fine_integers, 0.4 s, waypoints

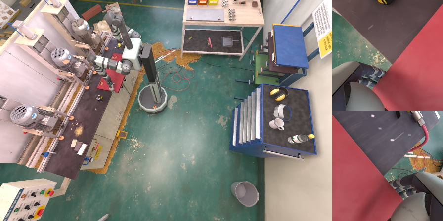R 309 -280 877, 5 48 -87, -7 -87 -49, 81, tips 12 -10 103, 18 91 104, 3 91 105, -11 90 102. L 353 237 880, -4 -48 -88, -8 -87 48, 81, tips 13 11 103, 17 -92 103, 3 -93 105, -10 -91 102. Base. Camera -527 1002 2327, 11 -35 -93, -99 -15 -6
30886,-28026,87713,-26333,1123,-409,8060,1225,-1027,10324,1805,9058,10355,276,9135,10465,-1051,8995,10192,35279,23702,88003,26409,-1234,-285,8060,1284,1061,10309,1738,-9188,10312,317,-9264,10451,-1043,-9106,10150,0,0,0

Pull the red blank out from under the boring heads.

30595,-26188,87690,-25795,1212,-401,7283,1223,-730,10377,1695,7387,10784,265,7392,10567,-970,7940,10429,34778,21975,87964,25908,-1155,-345,7548,1294,1021,10287,1743,-6834,10813,313,-6755,10551,-1041,-7505,10450,4,7,1
